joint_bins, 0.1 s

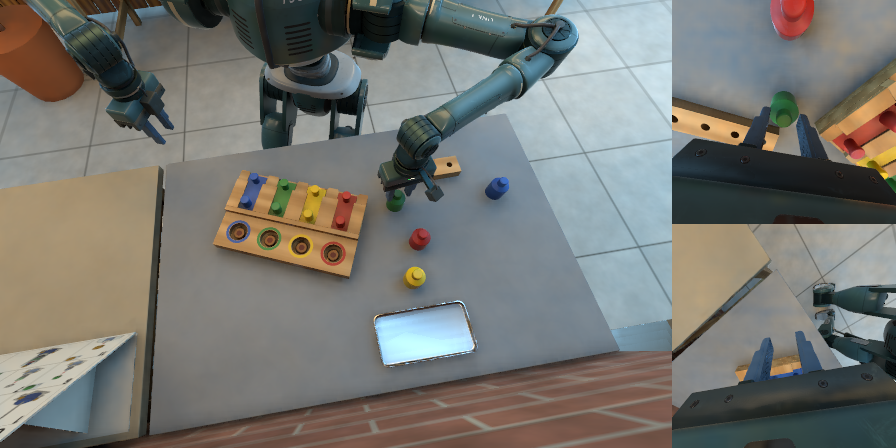R joints 132 50 -125 124 -68 76 -28, 361 -201 172, 0 0 -100, -100 -3 0, 32. L joints 89 88 -98 130 -95 83 75, 313 351 64, 0 -1 -100, 54 -84 1, 38. Torso joints 388. Base. Camera 694 323 728, -36 -13 -92, -28 96 -3

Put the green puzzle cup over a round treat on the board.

128 128 128 128 128 128 128 75 127 127 128 128 127 127 128 29 128 128 128 128
